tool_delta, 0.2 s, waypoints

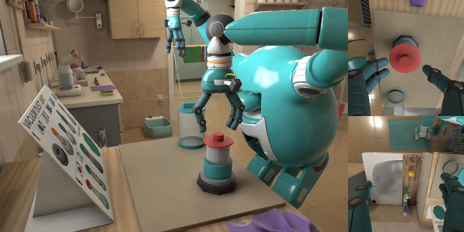R 1 81 1239, 0 100 0, 40 0 -92, 126, tips 0 -75 146, 12 74 147, -12 74 147. L 106 232 657, -1 100 0, -95 -1 -32, 64, tips 0 41 145, 12 -41 146, -12 -40 146. Base. Camera 417, -1 30 95, 100 3 0

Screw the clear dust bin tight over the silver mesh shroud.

R500500500 L464494486500500498543t500522500i500478500m500477500 B500500500
